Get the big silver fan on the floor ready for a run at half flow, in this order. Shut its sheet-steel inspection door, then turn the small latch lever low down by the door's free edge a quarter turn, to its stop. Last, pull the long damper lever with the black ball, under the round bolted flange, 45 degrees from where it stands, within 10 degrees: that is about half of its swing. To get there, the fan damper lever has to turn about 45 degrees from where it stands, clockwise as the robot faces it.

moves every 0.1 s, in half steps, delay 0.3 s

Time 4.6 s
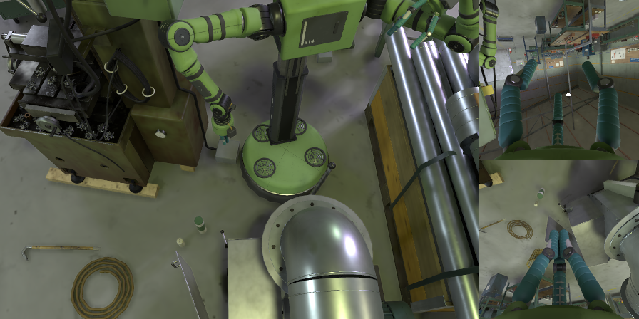C563 R476814427500600493598501518003e447697451 L600674424432545442573530438074e669711459

R502500499500500500500e558470446
Re554476451
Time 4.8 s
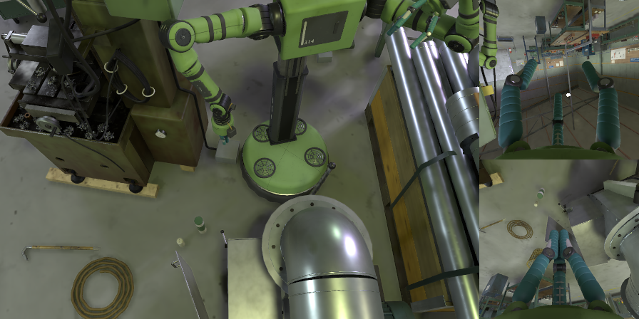C563 R476814427500600493598501518003e449695449 L600674424432545442573530438074e669711459

Re546482459
R500500502
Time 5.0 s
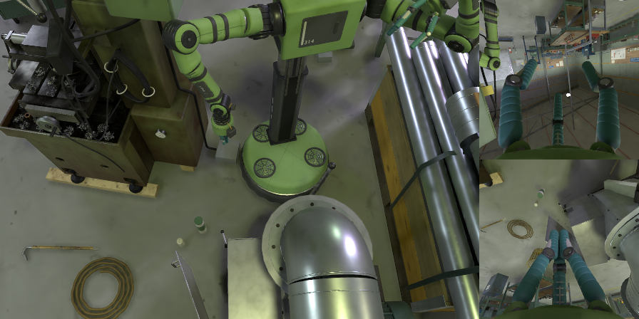C563 R476814427500600493598501518003e453692445 L600674424432545442573530438074e669711459

hold
hold
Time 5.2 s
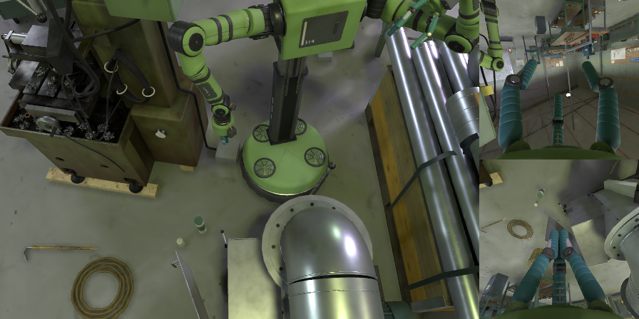C563 R476814427500600493598501518003e457690440 L600674424432545442573530438074e669711459

hold
hold
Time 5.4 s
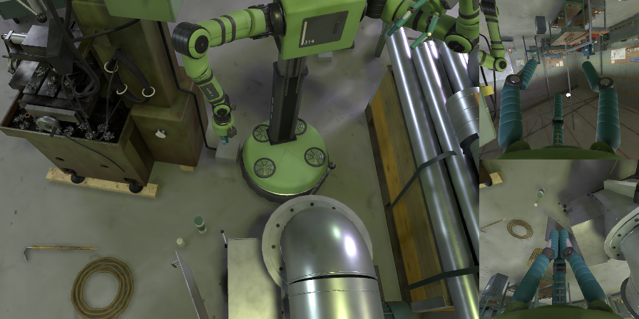C563 R476814427500600493598501518003e461689438 L600674424432546442573530438074e669711459

R500502500 L500502500
R500506500e504504499 L500506500e500506500
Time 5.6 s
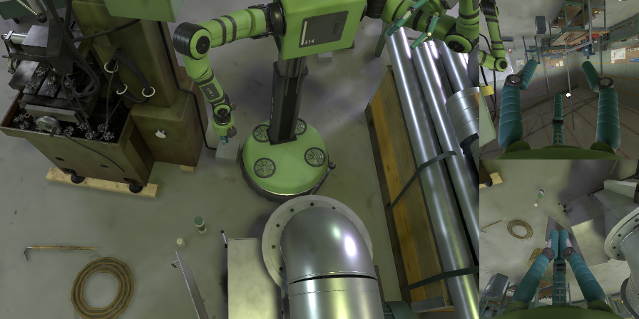C563 R476814427500600493598501518003e461689437 L600674424432545442573530438074e669711459

R500512500e504510499 L500512500e502514499
R500520500e504518499 L500520500e498522500
R500528500e502528500 L500528500e498530500
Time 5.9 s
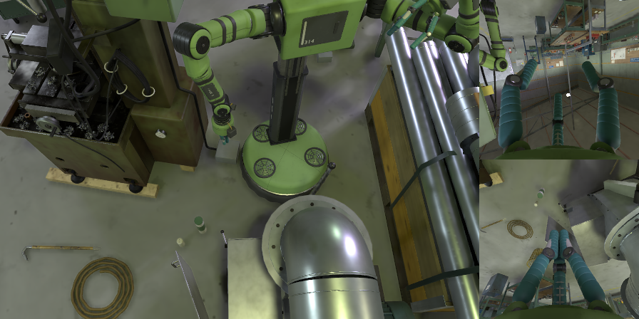C563 R476814427500600493598501518003e461689437 L600674424432545442573530438074e669711459

R500538500e500538500 L500538500e498538500
R500546500e500546500 L500546500e500546500
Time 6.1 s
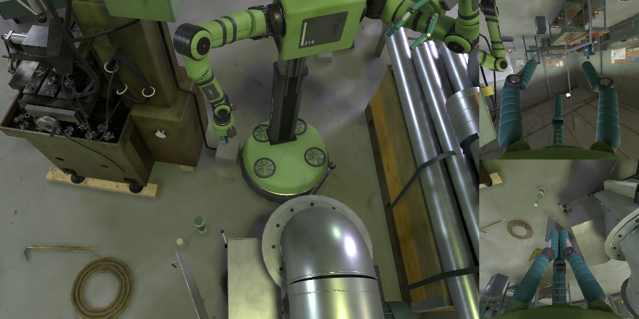C563 R476815427500600493598501518003e461690437 L600675424432545442573530438074e669712459

R500554500e498554500 L500554500e500554500
R500562500e496564499 L500562500e502562500
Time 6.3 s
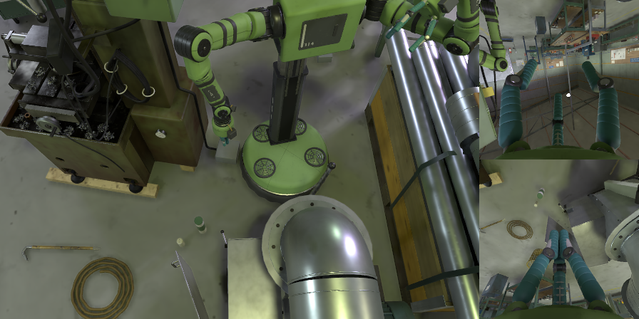C563 R476818427500600493598501518003e462692437 L600678424432545442573530438074e669714459

R500568500e494568499 L500568500e503566503
R500566500e496568499 L500566500e503566503
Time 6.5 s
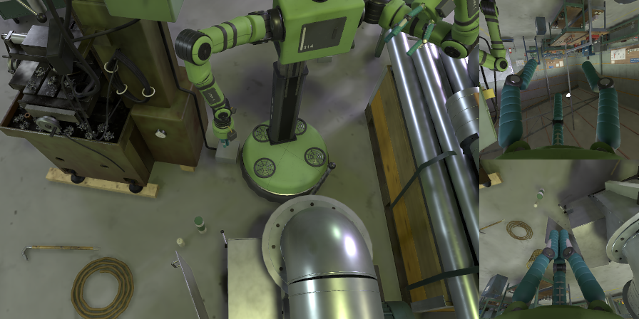C563 R476821427500600493598501518003e462695437 L600681424432545442573530438074e669717459

R500564500e498564500 L500564500e502564500
R500562500e498562500 L500562500e500562500
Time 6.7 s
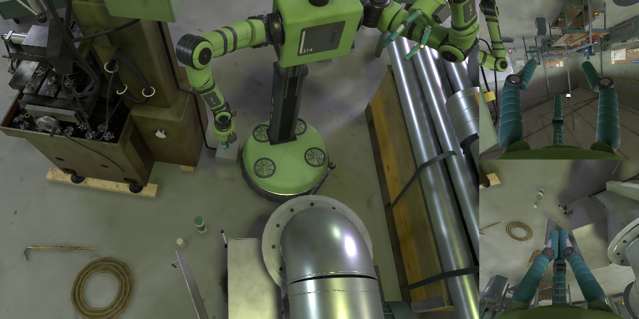C563 R476826427500600493598501518003e461700437 L600686424432545442573530438074e669722459

R500560500e498560500 L500560500e500560500
R500556500e500556500 L500556500e500556500
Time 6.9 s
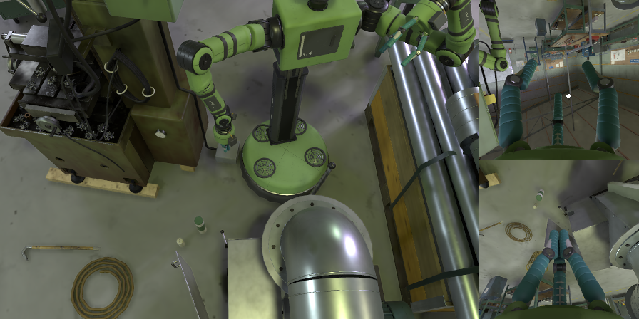C563 R476832427500600493598501518003e461705437 L600692424432545442573530438074e670727459

R500554500e500556500 L500554500e500556500
R500554500e500554500 L500552500e500554500
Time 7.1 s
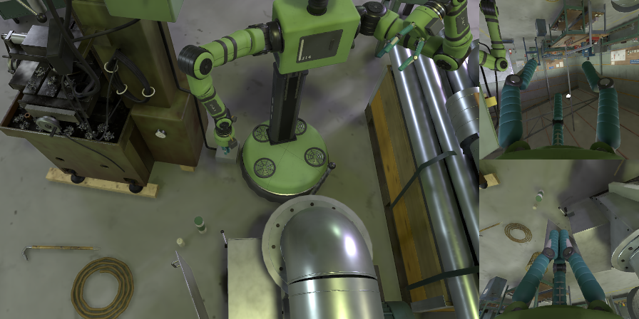C563 R476837427500600493598501518003e461710437 L600697424432545442573530438074e670732459

R500552500e500552500 L500552500e500552500
R500552500e500552500 L500552500e500552500
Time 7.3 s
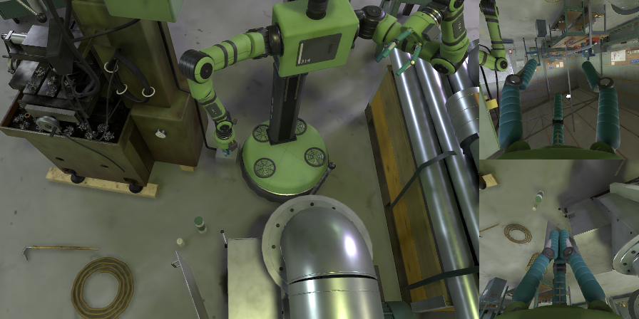C563 R476841427500600493598501518003e461715437 L600701424432545442573530438074e670737459

R500552500e500552500 L500552500e500552500
R500552500e500552500 L500554500e500554500
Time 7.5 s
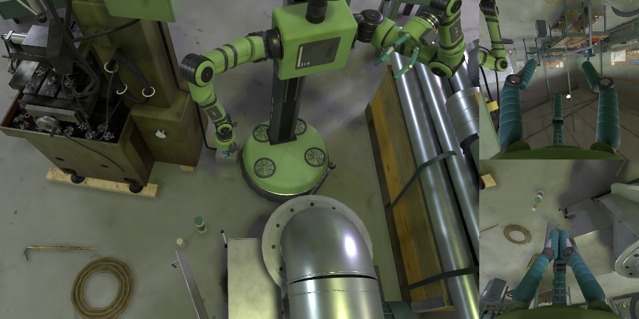C563 R476845427500600493598501518003e461719437 L600705424432545442573530438074e670741459

R500554500e500554500 L500554500e500554500
R500554500e500554500 L500554500e500554500
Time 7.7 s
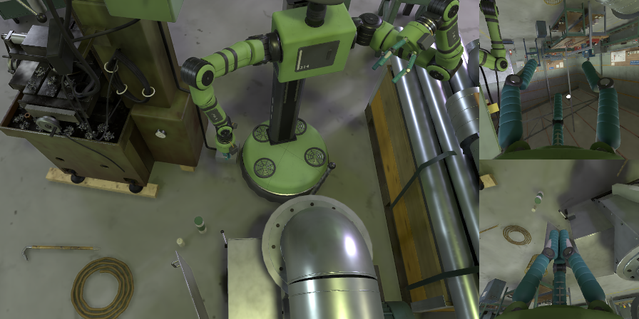C563 R476850427500600493598501518003e461724437 L600709424432545442573530438074e670745459

R500554500e500554500 L500554500e500554500
R500554500e500554500 L500554500e500554500
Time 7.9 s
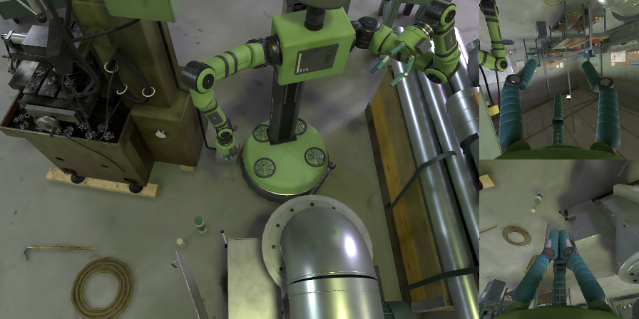C563 R476854427500600493598501518003e461728437 L600714424432545442573530438074e670749459

R500554500e500554500 L500554500e500554500
R500554500e500554500 L500554500e500554500
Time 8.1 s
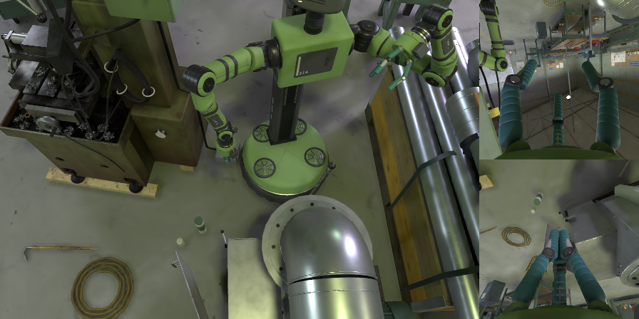C563 R476858427500600493598501518003e461732437 L600718424432545442573530438074e670754459

R500554500e500554500 L500554500e500554500
R500554500e500554500 L500554500e500554500
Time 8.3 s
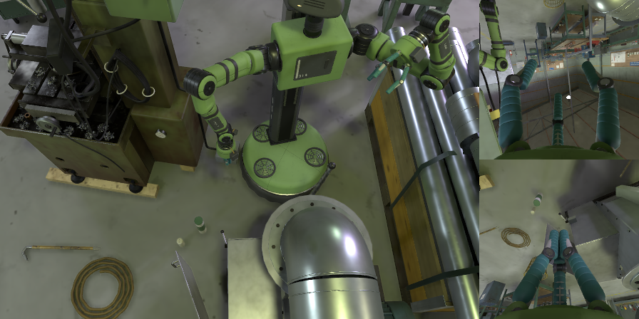C563 R476862427500600493598501518003e461736437 L600722424432545442573530438074e670758459

R500554500e500554500 L500554500e500554500
R500552500e500554500 L500552500e500554500
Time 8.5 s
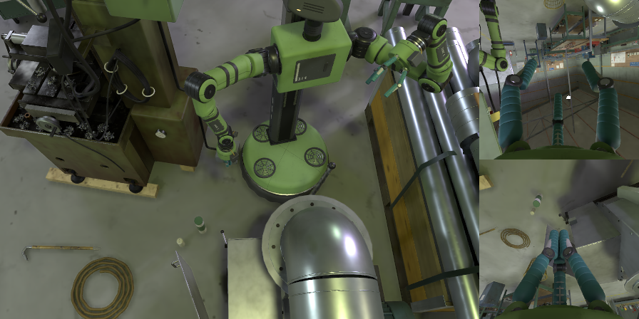C563 R476867427500600493598501518003e461741437 L600727424432545442573530438074e670762459

R500548500e501548502 L500548500e500550500
R500552500e501552502 L500552500e500552500
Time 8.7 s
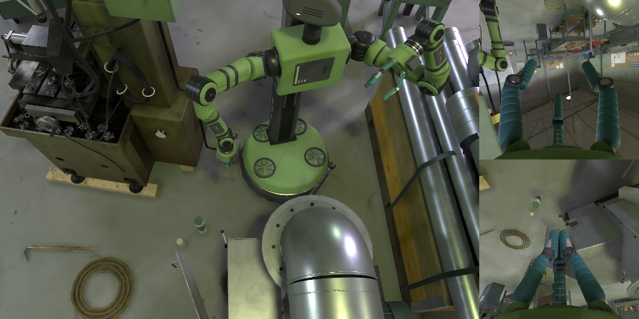C563 R476871427500600493598501518003e461745437 L600731424432545442573530438074e670767459

R500558500e500558500 L500558500e500558500
R500560500e500560500 L500560500e500560500
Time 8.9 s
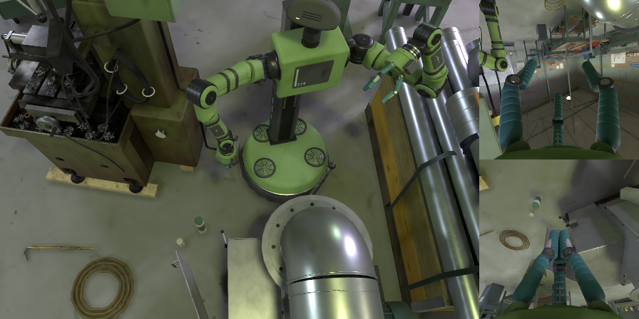C563 R476875427500600493598501518003e461749437 L600735424432545442573530438074e670771459

R500558500e500558500 L500558500e500560500
R500556500e500556500 L500556500e500558500
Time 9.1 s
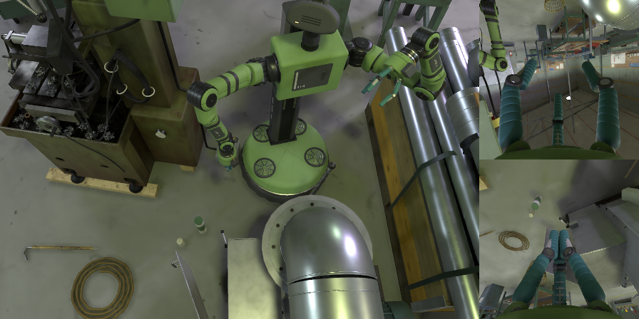C563 R476879427500600493598501518003e461753437 L600739424432545442573530438074e670775459

R500554500e500554500 L500554500e500556500
R500554500e500554500 L500554500e500554500
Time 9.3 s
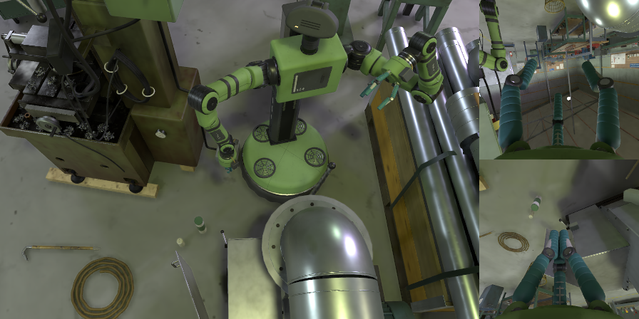C563 R476884427500600493598501518003e461758437 L600744424432545442573530438074e670780459

R500556500e500556500 L500556500e500556500
R500556500e500556500 L500556500e500556500
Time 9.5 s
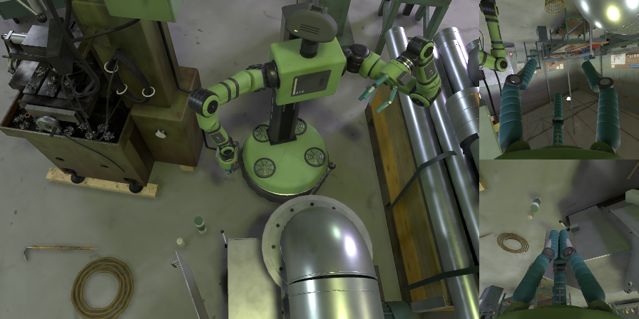C563 R476888427500600493598501518003e461762437 L600748424432545442573530438074e670784459

R500554500e500554500 L500554500e500556500
R500554500e500554500 L500554500e500554500
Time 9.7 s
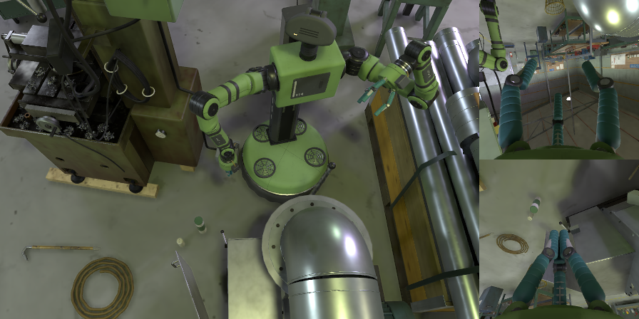C563 R476893427500600493598501518003e461767437 L600753424432545442573530438074e670788459

R500554500e500554500 L500554500e500554500
R500556500e500556500 L500556500e500556500
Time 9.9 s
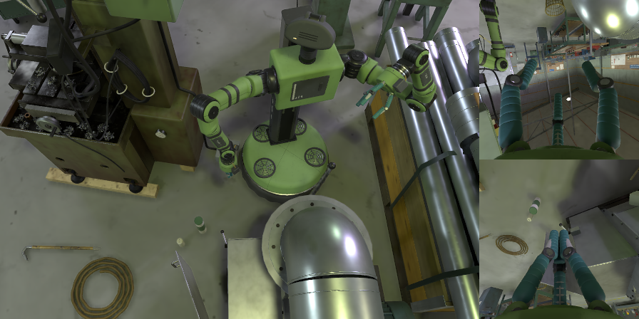C563 R476897427500600493598501518003e461771437 L600757424432545442573530438074e670793459

R500552500e502552500 L500552500e498554500
R500546500e506546501 L500546500e499548498
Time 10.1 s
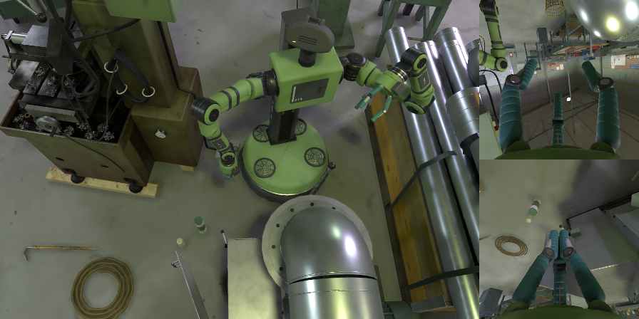C563 R476901427500600493598501518003e461775437 L600761424432545442573530438074e670797459

R500538500e508536502 L500538500e497540497
R500530500e506528501 L500530500e499532498
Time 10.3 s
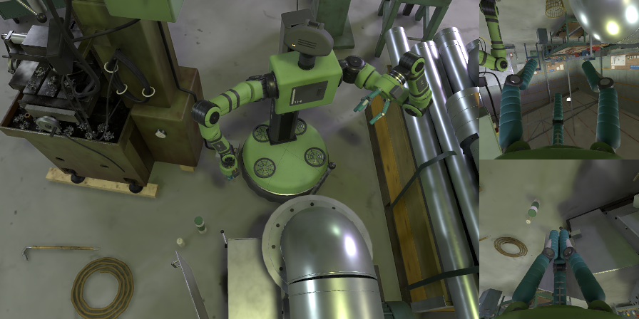C563 R476906427500600493598501518003e461780437 L600766424432545442573530438074e670801459

R500520500e501520502 L500522500
R500512500e500512500
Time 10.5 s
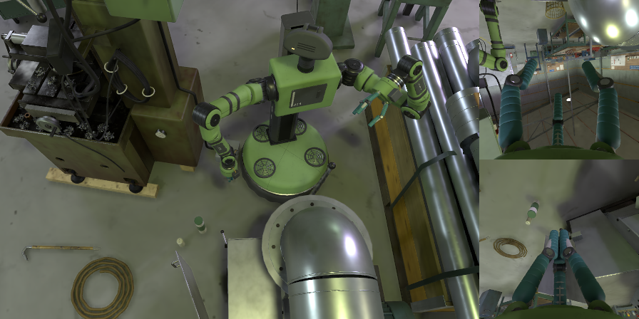C563 R476909427500600493598501518003e461784437 L600769424432545442573530438074e670806459

Re500506498
hold
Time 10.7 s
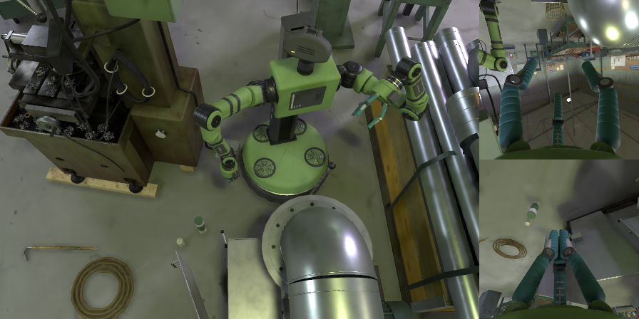C563 R476912427500600493598501518003e462786437 L600772424432545442573530438074e669808459

hold
hold
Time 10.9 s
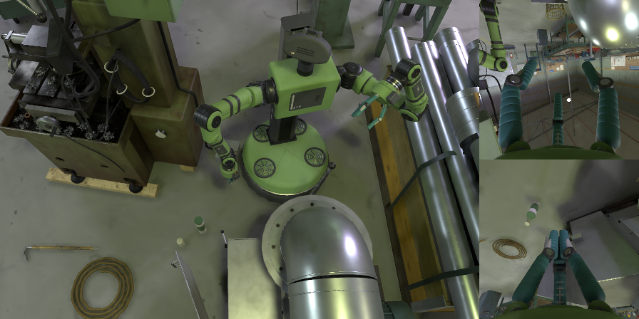C563 R476913427500600493598501518003e462787437 L600773424432545442573530438074e669810459

hold
R500502500 L500502500
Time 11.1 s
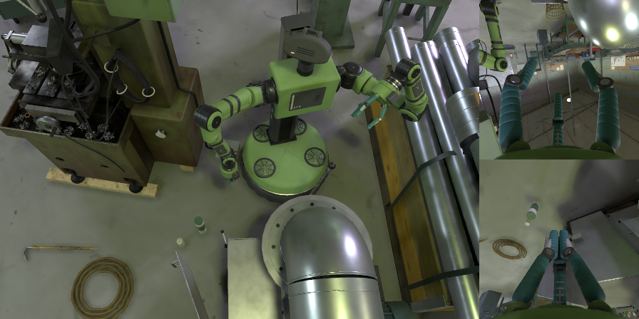C563 R476913427500600493598501518003e462787437 L600773424432545442573530438074e669810459

R500508500e498508501 L500508500e500508500
R500518500e498518501 L500518500e500518500
R500528500e500530502 L500530500e500530500
R500540500e500538500 L500540500e500540500
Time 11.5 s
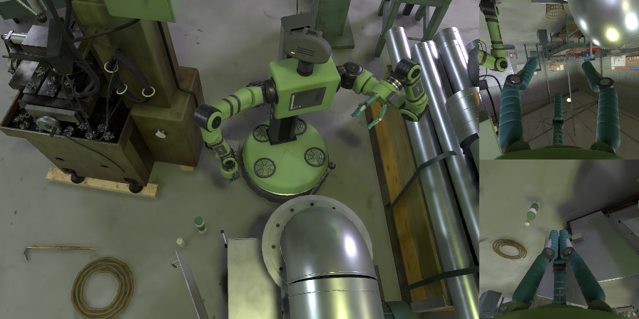C563 R476913427500600493598501518003e462788437 L600773424432545442573530438074e669810459

R500548500e500550500 L500550500e500550500
R500560500e496560499 L500558500e502558500
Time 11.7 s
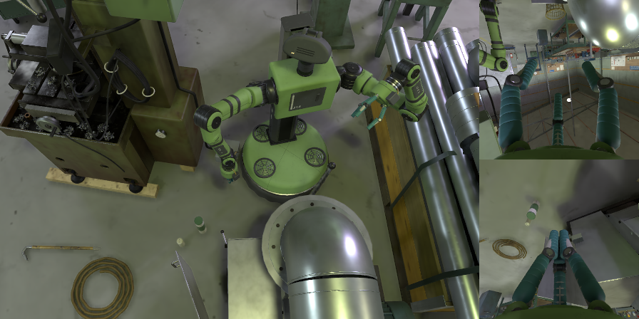C563 R476914427500600493598501518003e461789437 L600774424432545442573530438074e669811459

R500566500e494568499 L500566500e503564503
R500566500e494568499 L500566500e503564503
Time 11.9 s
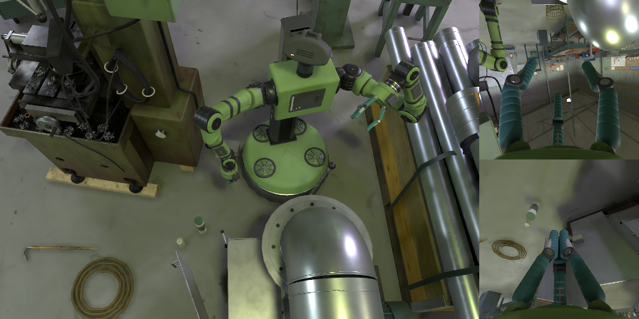C563 R476916427500600493598501518003e461791437 L600777424432545442573530438074e669814459

R500562500e496562499 L500562500e501562502
R500556500e498558500 L500556500e500558500
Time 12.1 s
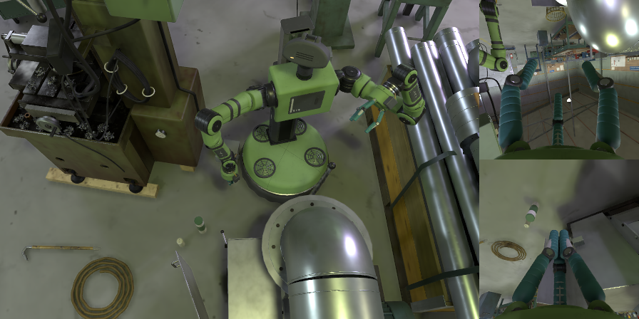C563 R476921427500600493598501518003e461796437 L600781424432545442573530438074e669818459

R500552500e500554500 L500552500e500554500
R500550500e500550500 L500550500e500550500
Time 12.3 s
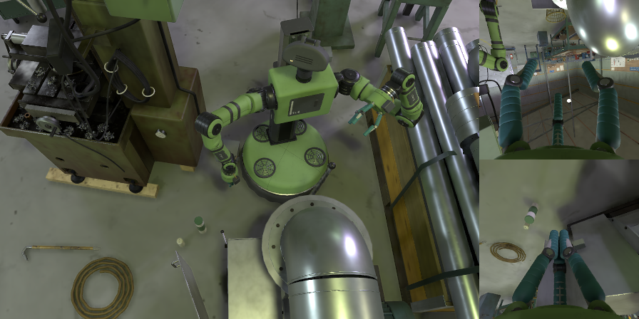C563 R476926427500600493598501518003e461801437 L600786424432546442573530438074e670823459

R500550500e500550500 L500550500e500550500
R500550500e500550500 L500550500e500550500
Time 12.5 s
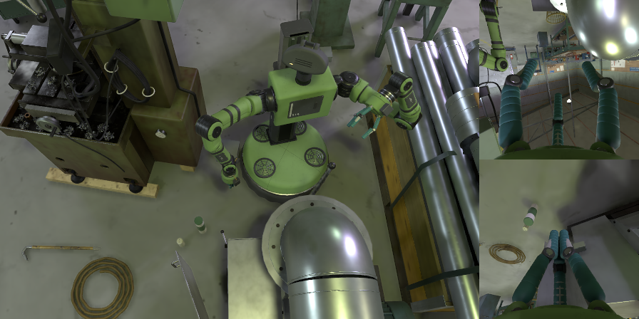C563 R476931427500600493598501518003e461806437 L600791424432545442573530438074e670828459

R500552500e500552500 L500550500e500552500
R500552500e500552500 L500552500e500552500
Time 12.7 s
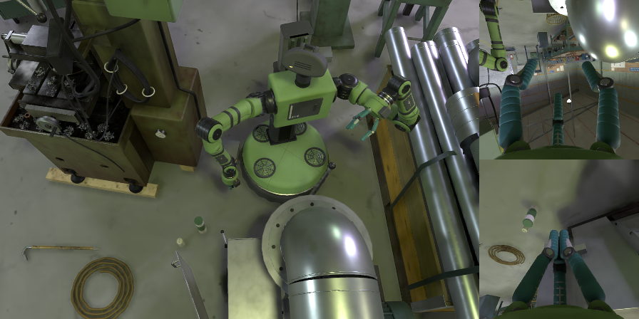C563 R476935427500600493598501518003e461810437 L600795424432545442573530438074e670832459

R500552500e500552500 L500552500e500552500
R500552500e500552500 L500552500e500552500
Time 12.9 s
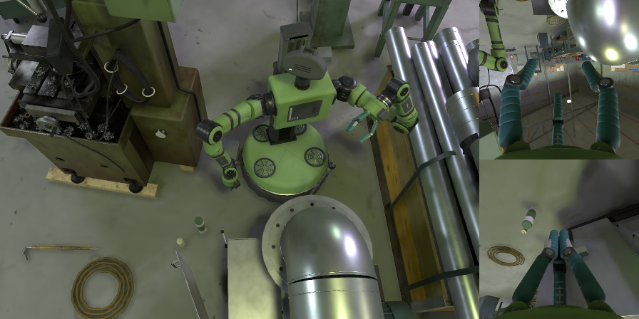C563 R476939427500600493598501518003e461814437 L600799424432545442573530438074e670836459

R500552500e500552500 L500552500e500554500
R500552500e500554500 L500554500e500554500
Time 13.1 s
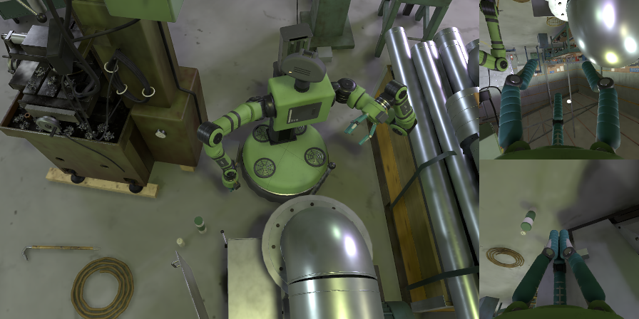C563 R476943427500600493598501518003e461818437 L600803424432545442573530438074e670840459

R500550500e502550500 L500550500e500550500
R500552500e500552500 L500552500e500554500
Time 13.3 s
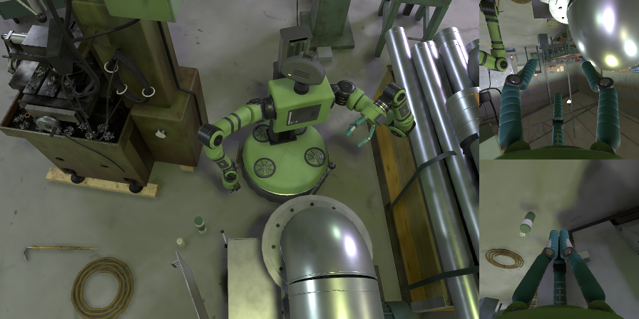C563 R476947427500600493598501518003e461822437 L600807424432545442573530438074e670844459

R500552500e500552500 L500552500e500552500
R500552500e500554500 L500552500e500554500
